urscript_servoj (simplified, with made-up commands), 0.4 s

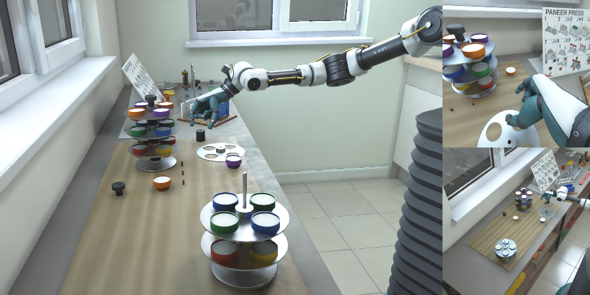R joints 11 62 72 52 -42 59, 498 -674 106, 46 28 -84, 51 -86 0, 35, tips 15 12 124, 15 81 126, 6 44 74, -10 40 66, -21 39 59. Torso joints 316. Base. Camera 1083 428 504, -48 -80 -36, -85 52 -1
servoj([0.1917, 1.0849, 1.2584, 0.9119, -0.7314, 1.0244])
rq_move(162)
set_thumb([0.015, 0.012, 0.124])
set_index([0.015, 0.081, 0.126])
set_middle([0.006, 0.044, 0.074])
set_ring([-0.010, 0.040, 0.066])
set_little([-0.021, 0.039, 0.059])
set_torso([0.316])
set_base([0.000, 0.000, 0.0000])

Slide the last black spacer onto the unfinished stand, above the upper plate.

servoj([0.3065, 1.0546, 0.9927, 0.9100, -0.7033, 0.8987])
set_middle([0.006, 0.044, 0.073])
set_base([0.000, 0.000, 0.0001])
